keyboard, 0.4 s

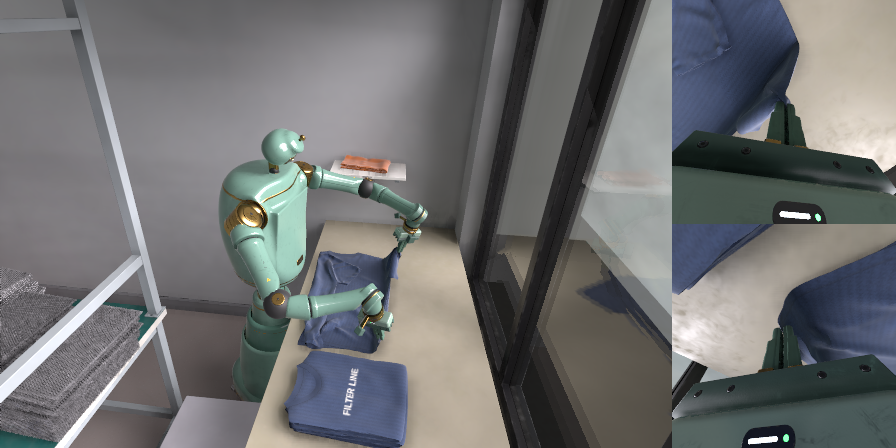R 162 1003 1055, 24 95 18, -88 13 45, 3. L 296 946 1546, -23 95 19, 90 13 40, 2. Base. Camera 1877, 0 47 88, 100 -1 0

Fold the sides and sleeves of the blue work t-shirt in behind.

R> a15 r8 w2 k3 q1 l3 z3 L> a37 r29 w4 i6 e7 j1
